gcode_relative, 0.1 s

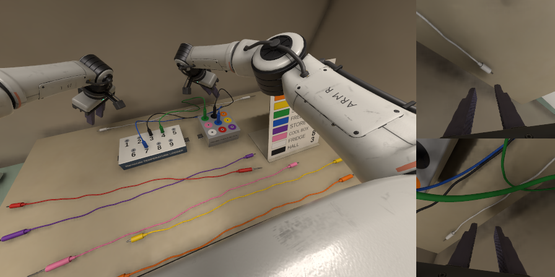R 712 -256 920, 32 -51 -80, 84 54 0, 34. L 708 258 920, 34 49 -80, -82 57 0, 36. Base. Camera 143 -26 1303, 61 -22 -76, -34 -94 0

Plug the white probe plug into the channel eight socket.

T2 G91 G1 X-1.8 Y-1.8 Z-9.2 A2.2 B-1.3 C0.0 S35.7
